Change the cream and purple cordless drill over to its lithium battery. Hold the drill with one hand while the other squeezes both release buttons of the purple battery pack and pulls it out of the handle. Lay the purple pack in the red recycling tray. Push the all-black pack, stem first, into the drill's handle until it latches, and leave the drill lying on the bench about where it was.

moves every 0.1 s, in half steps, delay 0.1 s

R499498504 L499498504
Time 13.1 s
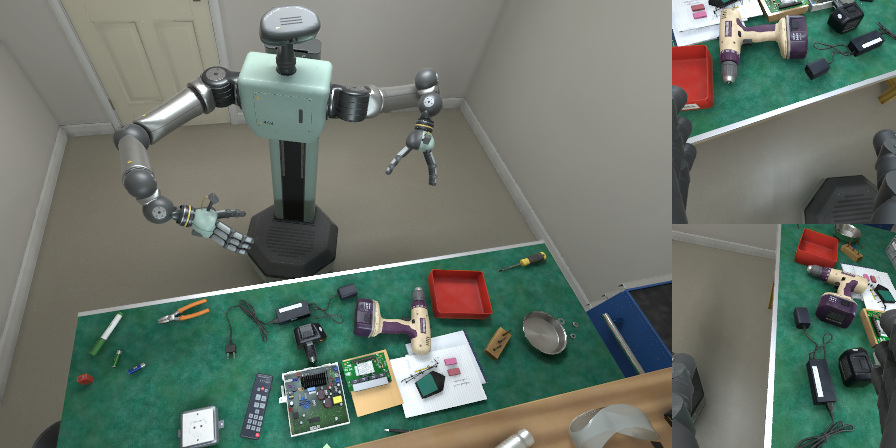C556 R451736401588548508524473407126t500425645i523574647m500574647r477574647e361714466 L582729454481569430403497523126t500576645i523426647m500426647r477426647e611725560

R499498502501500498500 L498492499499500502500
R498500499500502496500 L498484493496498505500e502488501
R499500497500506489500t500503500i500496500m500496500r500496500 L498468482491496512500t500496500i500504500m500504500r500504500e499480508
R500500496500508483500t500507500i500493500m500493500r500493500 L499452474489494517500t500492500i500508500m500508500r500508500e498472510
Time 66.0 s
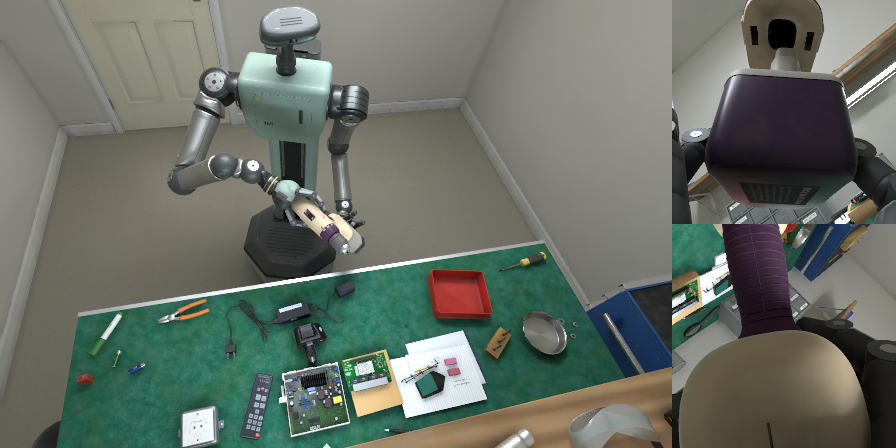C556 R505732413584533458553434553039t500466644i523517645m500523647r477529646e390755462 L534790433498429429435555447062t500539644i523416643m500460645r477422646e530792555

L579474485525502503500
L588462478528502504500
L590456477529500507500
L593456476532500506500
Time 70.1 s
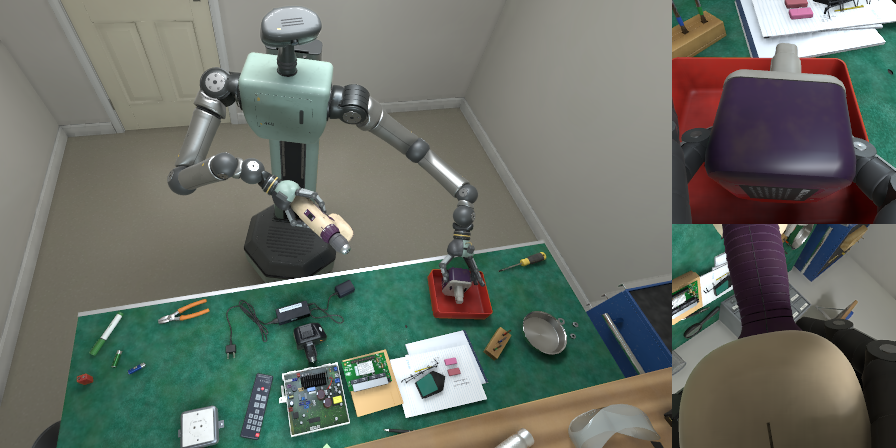C556 R505732413584533458553434553039t500466644i523517645m500523647r477529646e390756462 L634801395492556418400500510062t500539644i523416643m500459645r477422646e606762520

L499498504
L498498506
hold
L496494505
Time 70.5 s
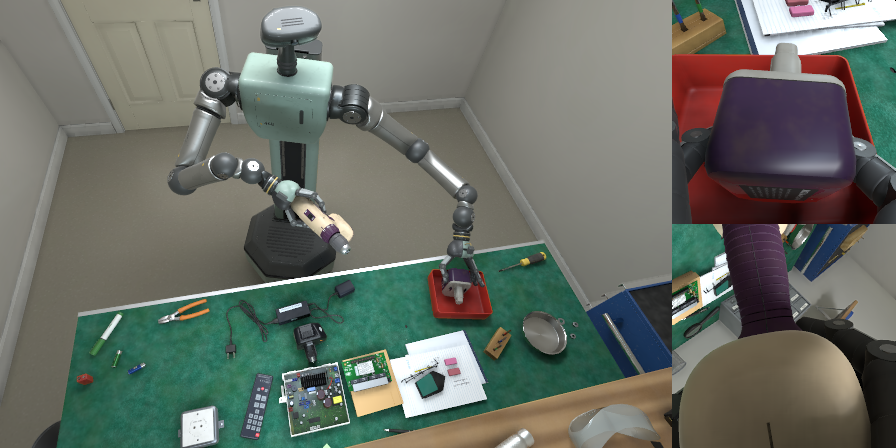C556 R505732413584533458553434553039t500466644i523517645m500523647r477529646e390756462 L634802395492556418400500510062t500539644i523416643m500459645r477422646e605762520

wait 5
L498492506
hold
L499490504
hold
hold
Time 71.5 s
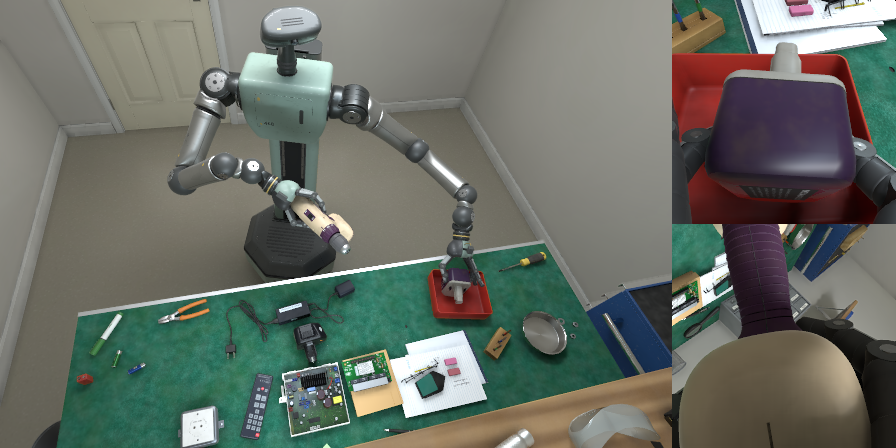C556 R505732413584533458553434553039t500466644i523517645m500523647r477529646e390756462 L634802395492556418400500510062t500539644i523416643m500459645r477422646e605762520

Lt500455483i500495497m500568465
Lt500473496i500496498m500551486r500501500
Lt500500506i500501500m500514503r500502501
Lt500526505i500507503m500477503r500503501
Lt500533500i500512505m500468500r500503501
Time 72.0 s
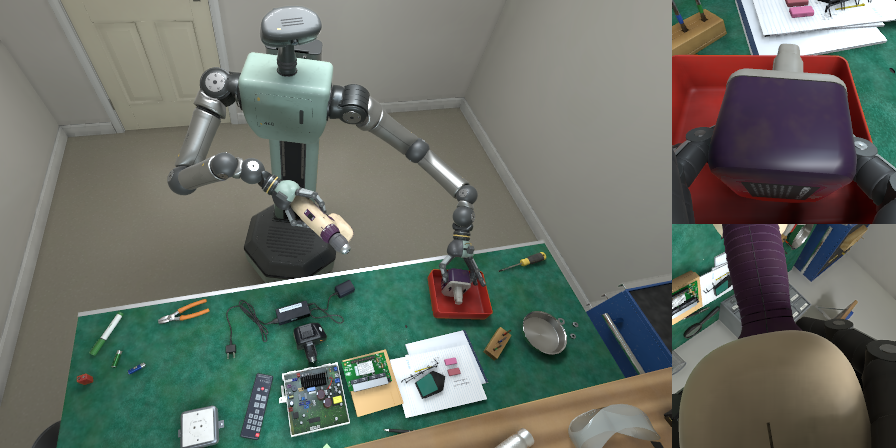C556 R505732413584533458553434553039t500466644i523517645m500523647r477529646e390755462 L634802395492556418400500510070t500546647i523415643m500458649r477423646e605762520

Lt500524497m500471496
Lt500515496m500484496
Lt500508497
Lt500505498
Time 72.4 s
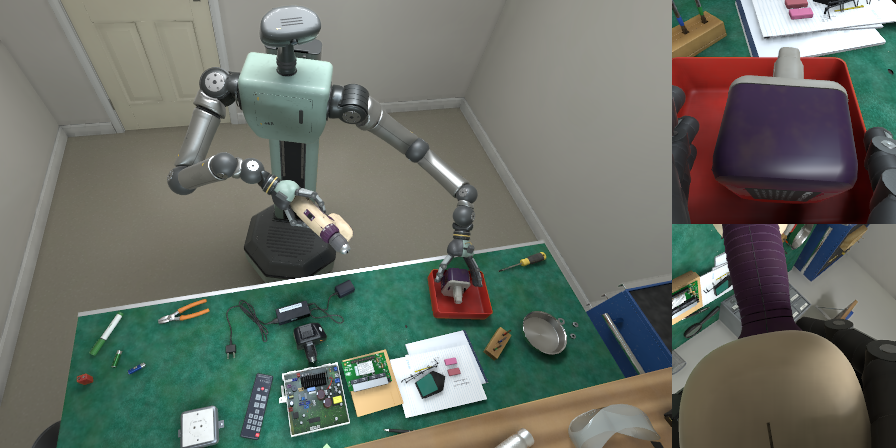C556 R505732413584533458553434553039t500466644i523517645m500523647r477529646e390756462 L634801395492556418400500510126t500572647i523425647m500428647r477426647e605762520

L497492507
L498484512
L498468516
L496452522
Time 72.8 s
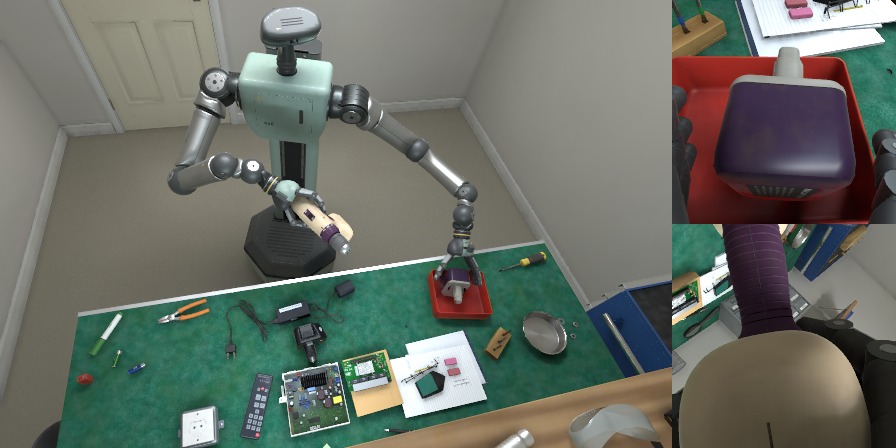C556 R505732413584533458553434553039t500466644i523517645m500523647r477529646e390756462 L634800396492556418400500509126t500575645i523426647m500426647r477426647e606762522

R494492504 L489440524499502497500t500497500i500504500m500503500r500503500
R488494504497500497500 L478438519497506492500t500495500i500505500m500505500r500505500
R480498503 L459444506494510487500
R471502502498500495500 L438458489491514484500t500496501i500501500m500501500r500501500
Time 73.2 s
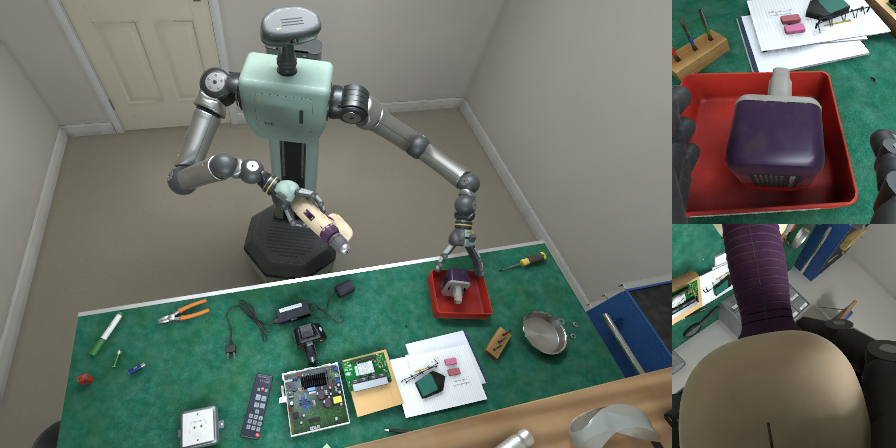C556 R503732413585532458552433553039t500466644i523517645m500523647r477529646e388757464 L632788400492555417401504512123t500572645i523430647m500430647r477430647e606761525

R468504499 L421468476489518479500t500479505i500511503m500510503r500510503e496504499
R465506497497498497500 L412476468489520474500t500499500i500501500m500501500r500501500
R463504501497498497500 L407478464487520473500t500488502i500506501m500506501r500506501
R461504502497498497500 L405480463487520473500t500509497i500496498m500496498r500496498
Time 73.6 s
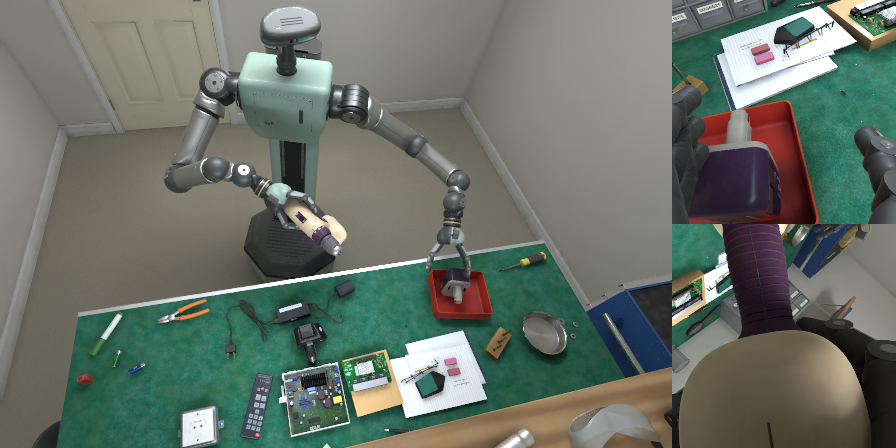C556 R497735412586531458550432554039t500466644i523517645m500523647r477529646e383760469 L614781393490550414406522524110t500563648i523435648m500435648r477435648e605763525

R461504500496498494500 L405478463487522473500t500498500i500501500m500501500r500501500
R461504500 L407480464487522473500t500508497i500496499m500496499r500496499
R463504501498500495500 L407480464487520473500
R464502499498500493500 L409478465487520473500m500498499e502494462
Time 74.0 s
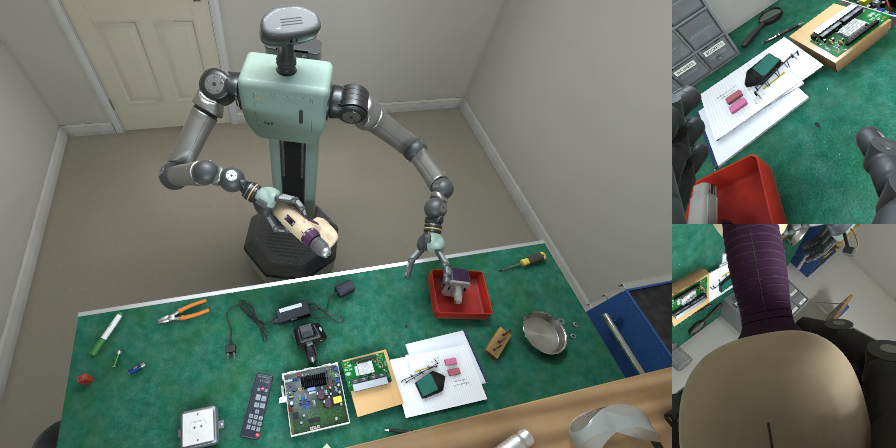C556 R489737411587528459548432555039t500466644i523517645m500523647r477529646e377763474 L594777384485544412417543536114t500565647i523434647m500434648r477434647e604764519

R462506498498498493500 L409478465489522474500r500499499
R462504498 L409480465489522474500
R461506500498500495500 L407480464487520473500
R463502501497500492500 L410480465487520472500
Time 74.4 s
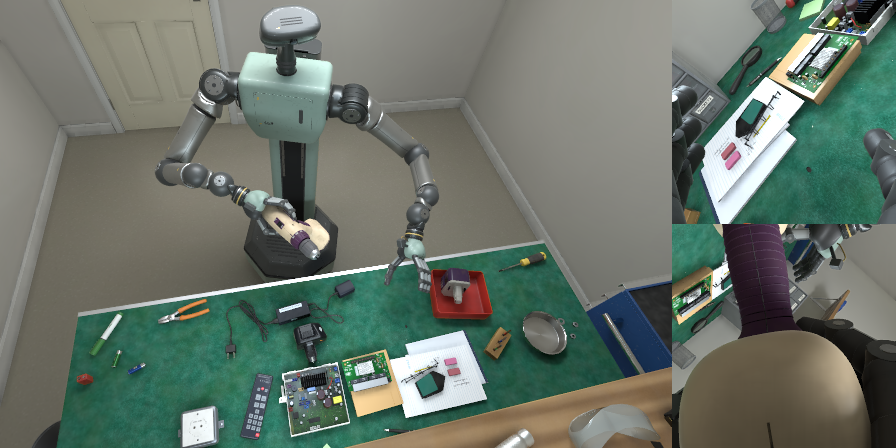C556 R481740410588525460545430555039t500466644i523517645m500523647r477529646e371765481 L573773375479540411435562543118t500569645i523432647m500433647r477432647e604763510

R463502501 L416482468489518472500
R467500502497500497500 L423486472492514471500
R468502505 L429492479495508468500
R471500508 L437498486498504467500
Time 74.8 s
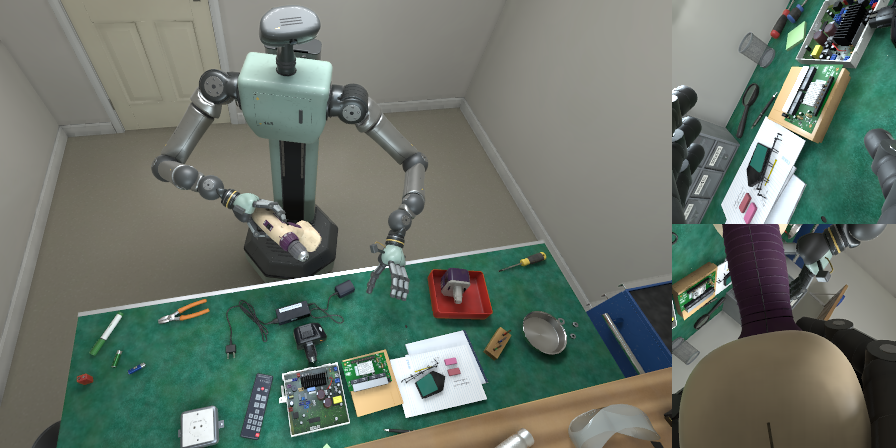C556 R474742409589522460543428555039t500466644i523517645m500523647r477529646e367766486 L555770367477539411456577545119t500569645i523432647m500432647r477432646e600764498

R471498508498502499500 L440500488500502466500
R473498509 L444500489503500465500
R472496506498504499500 L444502489501498464500
R474498507 L444502489501498464500
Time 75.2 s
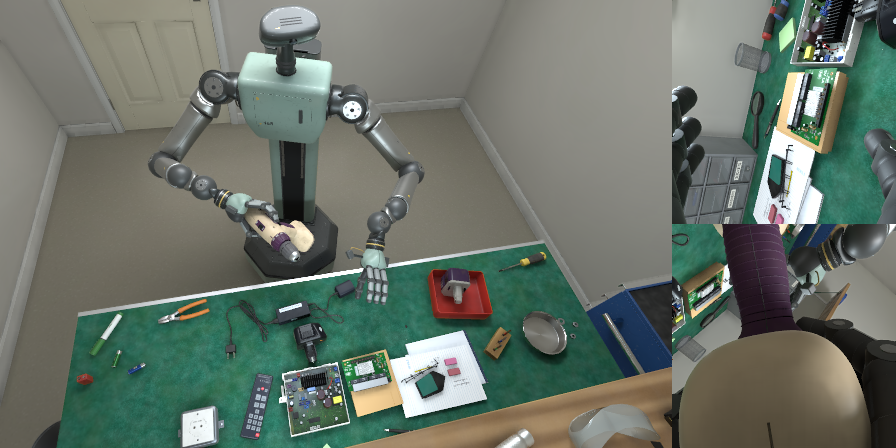C556 R468743410588522459544428554039t500466644i523517645m500523647r477529646e363765490 L542771363487545412479586547119t500569645i523432647m500432647r477432646e594765487

R474500507498502499500 L444502489501498464500
R474498507498502499500 L444502489501498464500e466492444
R473496509498504499500 L444504489503498465500e469484441
R473498509 L446502490503500465500
